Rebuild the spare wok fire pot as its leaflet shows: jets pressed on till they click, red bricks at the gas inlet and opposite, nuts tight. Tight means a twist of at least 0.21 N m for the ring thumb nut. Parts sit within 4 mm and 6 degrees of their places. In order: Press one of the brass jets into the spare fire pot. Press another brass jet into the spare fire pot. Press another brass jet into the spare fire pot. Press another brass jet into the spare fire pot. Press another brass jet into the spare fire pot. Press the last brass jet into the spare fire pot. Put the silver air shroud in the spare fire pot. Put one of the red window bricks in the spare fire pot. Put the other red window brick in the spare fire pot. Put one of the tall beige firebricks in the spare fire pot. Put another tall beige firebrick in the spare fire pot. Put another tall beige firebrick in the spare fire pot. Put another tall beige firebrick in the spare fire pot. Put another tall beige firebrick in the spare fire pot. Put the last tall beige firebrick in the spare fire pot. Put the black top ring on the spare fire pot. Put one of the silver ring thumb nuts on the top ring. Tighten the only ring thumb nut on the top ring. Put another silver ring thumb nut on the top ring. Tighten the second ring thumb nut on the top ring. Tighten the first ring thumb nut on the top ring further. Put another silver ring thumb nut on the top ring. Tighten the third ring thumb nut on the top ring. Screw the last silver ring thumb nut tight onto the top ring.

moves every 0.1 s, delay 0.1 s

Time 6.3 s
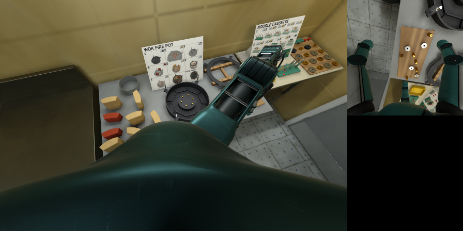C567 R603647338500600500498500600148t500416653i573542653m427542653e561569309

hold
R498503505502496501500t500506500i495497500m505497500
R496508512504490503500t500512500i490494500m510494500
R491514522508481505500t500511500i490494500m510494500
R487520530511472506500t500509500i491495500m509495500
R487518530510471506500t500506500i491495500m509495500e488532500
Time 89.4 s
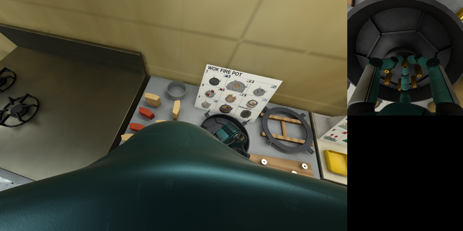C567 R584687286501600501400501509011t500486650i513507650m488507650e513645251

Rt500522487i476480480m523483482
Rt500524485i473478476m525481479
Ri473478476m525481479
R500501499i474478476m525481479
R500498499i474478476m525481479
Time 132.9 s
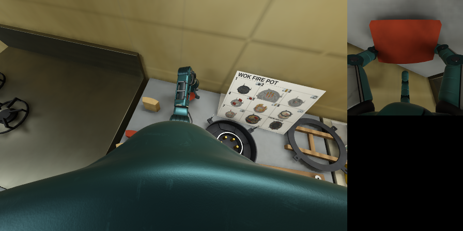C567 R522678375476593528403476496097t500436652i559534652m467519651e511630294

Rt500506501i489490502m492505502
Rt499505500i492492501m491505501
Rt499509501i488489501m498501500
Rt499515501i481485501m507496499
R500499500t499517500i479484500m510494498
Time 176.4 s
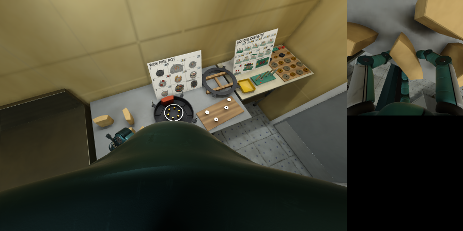C567 R428706280500600500592500538055t500465653i532518653m469518653e498645249

Rt500517493i477486490m522487490
Rt500527487i464479479m533481480
R500499500t500526487i462478477m533481479
R500499499t500520490i460477477m528484482
R500499498t500515492m524486484
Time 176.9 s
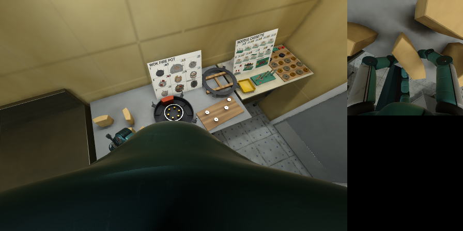C567 R428706279500600500592500538038t500480647i535520653m481511649e499645249

R500499497t500512494i459476478m522487486
R500499498499500500500t500511494m521488486
R500498499t500511495i460477480m520488487
R500493499
R500486499t500510495i461478480m519489487
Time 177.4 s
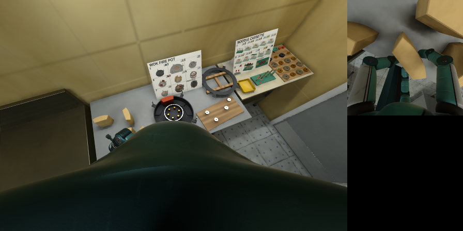C567 R428706279500600500592500538037t500481647i536521653m482510648e499645249

R499474500
R500464501t500509496i462478481m518489489
R501452501
R503447502
R508449507501502500500t500508495i463479482m517490489
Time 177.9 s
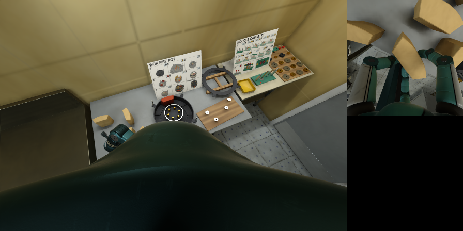C567 R428689279500600499592501538037t500480648i536521653m482510648e498645249

R515457513501505500500
R525467520500508499500t500507496i464479483m516491490
R533476526500510499500
R539483532501511500500t500508496i463478482m517490489
R542487536502512501500
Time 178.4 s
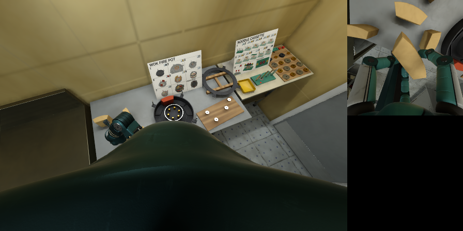C567 R440672288500600499596501527037t500480647i536521653m482510648e498645251

R543488538502513501500t500509496
R544489539503513500500
R544489540503513500500
R545489540503513499500
R546490539502513499500
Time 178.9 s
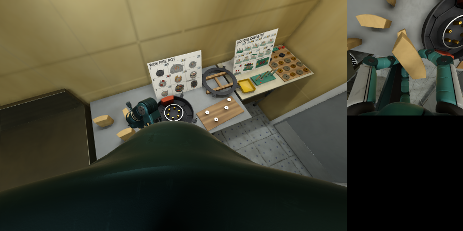C567 R462667308498600503600502504037t500480647i536521653m482510648e500645254

R547493537502513499500
R547496535501514499500
R547499535501514499500
R547503535501513499500
R547506536501513499500
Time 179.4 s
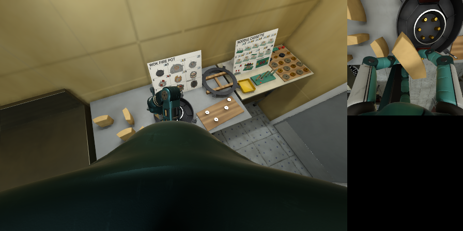C567 R486665327499600504598502480037t500480647i536521653m483510648e503643264

R546507534500513499500
R545508532499513499500
R545509531499513499500
R545508531499513500500
R544508531499513500500
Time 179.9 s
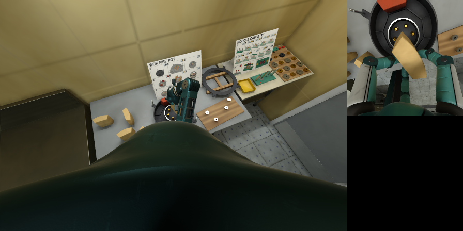C567 R509671344500600502591501458037t500480647i536521653m483510648e511640275

R542507530499513500500
R537506527500511499500
R531504523500509499500t500508496i464479482m516491490
R521502517501507499500
R513500511501504499500
